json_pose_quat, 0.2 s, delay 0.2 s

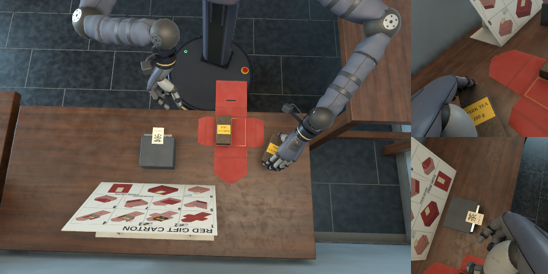R 522 40 255, 36 62 -70, 23 -78 -58, 21, tips 15 22 124, 15 72 126, 6 44 74, -10 40 66, -22 39 60. L 500 402 53, -3 -27 -96, -99 13 0, 96, tips 15 14 122, 21 -110 122, 4 -108 124, -12 -109 121, -28 -103 103. Camera 777 234 1075, -23 -8 -97, -33 94 0
{"right": {"position": [0.522, 0.040, 0.255], "rotation": [0.327, -0.920, -0.048, -0.212], "gripper": 0.021, "thumb": [0.015, 0.022, 0.124], "index": [0.015, 0.072, 0.126], "middle": [0.006, 0.044, 0.074], "ring": [-0.010, 0.040, 0.066], "little": [-0.022, 0.039, 0.060]}, "left": {"position": [0.500, 0.402, 0.053], "rotation": [0.101, 0.655, -0.744, 0.089], "gripper": 0.096, "thumb": [0.015, 0.014, 0.122], "index": [0.021, -0.110, 0.122], "middle": [0.004, -0.108, 0.124], "ring": [-0.012, -0.109, 0.121], "little": [-0.028, -0.103, 0.103]}}

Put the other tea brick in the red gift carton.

{"right": {"position": [0.523, 0.074, 0.193], "rotation": [0.338, -0.934, -0.005, -0.114], "gripper": 0.020, "index": [0.015, 0.071, 0.125], "little": [-0.020, 0.039, 0.059]}, "left": {"position": [0.479, 0.323, 0.057], "rotation": [0.093, 0.739, -0.659, 0.102], "gripper": 0.094, "thumb": [0.014, -0.005, 0.126], "index": [0.021, -0.097, 0.126], "middle": [0.004, -0.102, 0.125], "ring": [-0.013, -0.105, 0.122]}}
